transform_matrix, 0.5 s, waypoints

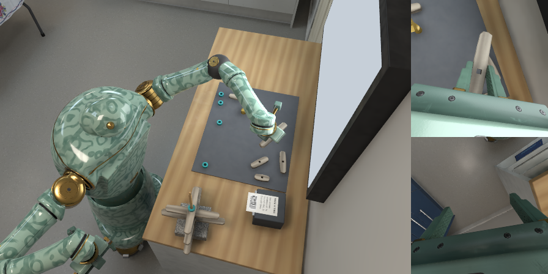R 338 -366 121, 0 0 -100, 9 100 0, 110. L 646 338 185, 14 50 -86, 96 -28 -1, 27. Base. Camera 770 -401 1239, -28 47 -84, 87 49 -1
right matrix: -0.996 0.090 -0.001 0.338 0.090 0.996 0.000 -0.366 0.001 -0.001 -1.000 0.121; gripper: 0.110
left matrix: 0.250 0.959 0.135 0.646 0.818 -0.284 0.500 0.338 0.518 -0.014 -0.855 0.185; gripper: 0.027
base: 0.000 0.000 0.000

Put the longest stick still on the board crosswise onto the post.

right matrix: -0.996 0.090 0.000 0.338 0.090 0.996 0.000 -0.367 0.000 0.000 -1.000 0.121
left matrix: 0.600 0.722 0.345 0.606 0.613 -0.692 0.382 0.159 0.514 -0.018 -0.858 0.263; gripper: 0.000
